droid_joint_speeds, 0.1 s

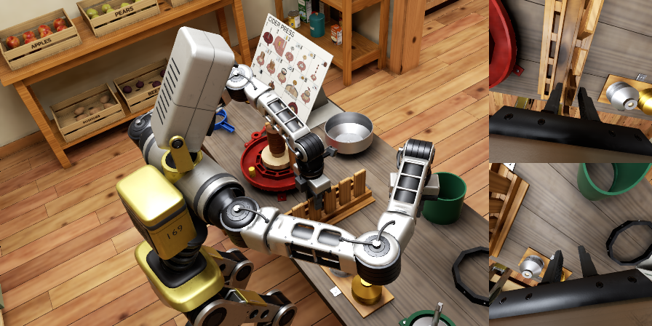R joints 99 69 -95 95 -86 93 -14, 441 -379 152, 0 1 -100, 65 -76 0, 30. L joints 104 -15 -103 85 -75 75 87, 317 -153 112, 0 0 -100, -16 -99 0, 30. Torso joints 349. Base. Camera -253 -817 1139, 36 63 -69, 78 -61 -16

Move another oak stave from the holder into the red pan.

[0.00, 0.00, 0.00, 0.00, 0.00, 0.00, 0.00, 0.73, 0.00, 0.00, 0.00, 0.00, 0.00, 0.00, 0.00, 1.00, 0.000, 0.000, 0.000, 0.00]
